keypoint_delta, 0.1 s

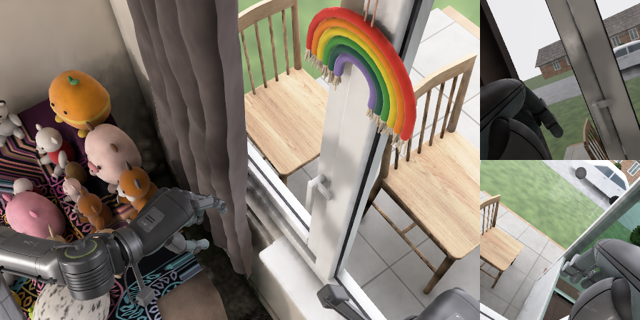R 186 674 137, 0 100 0, 83 0 56, 114, tips 18 -13 147, 25 124 148, 5 125 149, -15 125 145, -33 123 122. L -105 882 393, 51 82 24, -49 51 -71, 37, tips 18 -16 148, 18 -90 149, 8 -52 88, -12 -48 78, -25 -47 71. Camera 2291, -5 86 52, 100 6 0

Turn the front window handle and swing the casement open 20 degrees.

R500500500 L528526517547472493528475485t501490499i500508499m500500499r500500499l500500500
